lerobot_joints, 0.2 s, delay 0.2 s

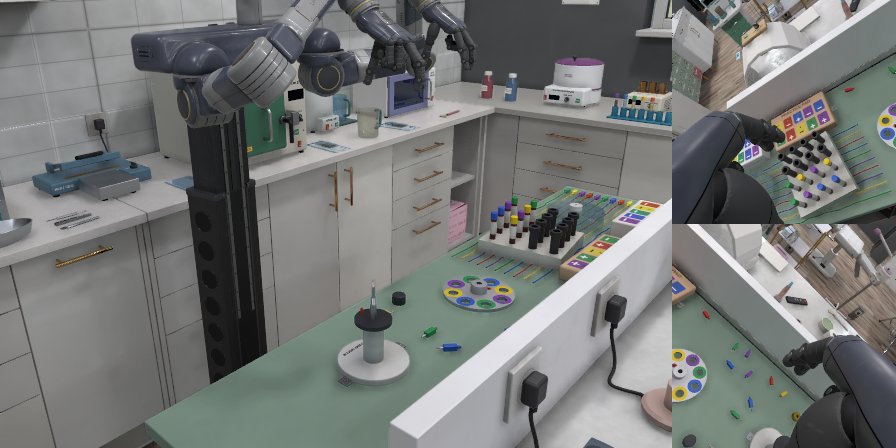R joints 20 110 -52 92 75 -115 66, 457 -55 487, -1 0 -100, 100 0 -1, 96, tips 15 -12 123, 23 106 124, 6 106 125, -10 40 66, -21 39 60. L joints 58 99 -35 103 84 -115 41, 421 262 483, 0 0 -100, -100 0 0, 96, tips 15 12 123, 23 -106 124, 6 -106 125, -10 -40 67, -21 -39 60. Torso joints 702. Base. Camera 1059 -1120 677, -53 76 -38, 82 57 -2
{"right_j1.pos": 19.8, "right_j2.pos": 110.2, "right_j3.pos": -52.2, "right_j4.pos": 91.9, "right_j5.pos": 74.5, "right_j6.pos": -115.3, "right_j7.pos": 65.9, "right_grip.pos": 100, "right_thumb_x.pos": 15.0, "right_thumb_y.pos": -12.3, "right_thumb_z.pos": 123.0, "right_index_x.pos": 23.2, "right_index_y.pos": 105.5, "right_index_z.pos": 124.3, "right_middle_x.pos": 6.1, "right_middle_y.pos": 106.3, "right_middle_z.pos": 125.3, "right_ring_x.pos": -9.8, "right_ring_y.pos": 40.2, "right_ring_z.pos": 66.2, "right_little_x.pos": -21.3, "right_little_y.pos": 39.2, "right_little_z.pos": 59.5, "left_j1.pos": 58.4, "left_j2.pos": 98.9, "left_j3.pos": -34.9, "left_j4.pos": 103.3, "left_j5.pos": 84.2, "left_j6.pos": -115.3, "left_j7.pos": 40.8, "left_grip.pos": 100, "left_thumb_x.pos": 15.1, "left_thumb_y.pos": 12.3, "left_thumb_z.pos": 123.0, "left_index_x.pos": 23.2, "left_index_y.pos": -105.6, "left_index_z.pos": 124.3, "left_middle_x.pos": 5.9, "left_middle_y.pos": -106.2, "left_middle_z.pos": 125.3, "left_ring_x.pos": -9.6, "left_ring_y.pos": -40.4, "left_ring_z.pos": 66.5, "left_little_x.pos": -20.9, "left_little_y.pos": -38.8, "left_little_z.pos": 60.1, "t1.pos": 702.1, "forward.pos": 0.0, "left.pos": 0.0, "turn_left.pos": 0.0}

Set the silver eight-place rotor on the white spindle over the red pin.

{"right_j1.pos": 19.4, "right_j2.pos": 110.8, "right_j3.pos": -51.8, "right_j4.pos": 92.5, "right_j5.pos": 75.0, "right_j6.pos": -116.1, "right_j7.pos": 66.9, "right_grip.pos": 100, "right_thumb_x.pos": 14.9, "right_thumb_y.pos": -12.0, "right_thumb_z.pos": 123.1, "right_index_x.pos": 22.6, "right_index_y.pos": 105.6, "right_index_z.pos": 124.3, "right_middle_x.pos": 5.4, "right_middle_y.pos": 106.3, "right_middle_z.pos": 125.3, "right_ring_x.pos": -9.9, "right_ring_y.pos": 40.0, "right_ring_z.pos": 66.4, "right_little_x.pos": -21.1, "right_little_y.pos": 39.3, "right_little_z.pos": 59.5, "left_j1.pos": 59.2, "left_j2.pos": 98.8, "left_j3.pos": -33.8, "left_j4.pos": 104.0, "left_j5.pos": 84.9, "left_j6.pos": -115.9, "left_j7.pos": 40.9, "left_grip.pos": 100, "left_thumb_x.pos": 15.0, "left_thumb_y.pos": 12.0, "left_thumb_z.pos": 123.1, "left_index_x.pos": 22.6, "left_index_y.pos": -105.7, "left_index_z.pos": 124.2, "left_middle_x.pos": 5.5, "left_middle_y.pos": -106.2, "left_middle_z.pos": 125.3, "left_ring_x.pos": -9.7, "left_ring_y.pos": -40.6, "left_ring_z.pos": 66.5, "left_little_x.pos": -21.4, "left_little_y.pos": -39.0, "left_little_z.pos": 60.7, "t1.pos": 702.1, "forward.pos": 56.6, "left.pos": -38.9, "turn_left.pos": 1.1}
